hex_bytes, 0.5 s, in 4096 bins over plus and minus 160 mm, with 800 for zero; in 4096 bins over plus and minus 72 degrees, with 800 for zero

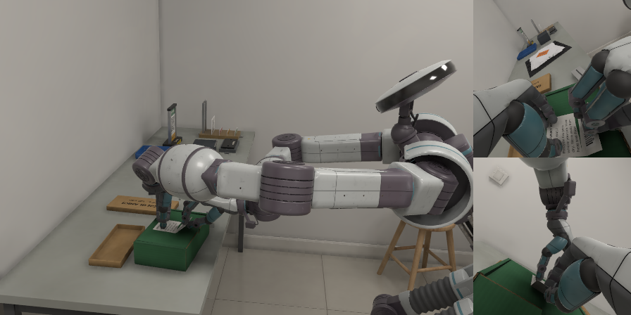R -130 662 1353, -68 72 16, -70 -69 17, 0, tips 22 48 152, 30 64 153, 6 65 154. L -211 669 1377, 1 100 0, 9 0 -100, 30, tips 21 -33 153, 30 -83 155, 6 -83 154. Base. Camera 764, 1 32 95, 100 -3 0

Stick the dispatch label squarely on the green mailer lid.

800800800800800800FFF8008008008008008008008008007F7806883800800800BF580B80380C800800800800800800800800800
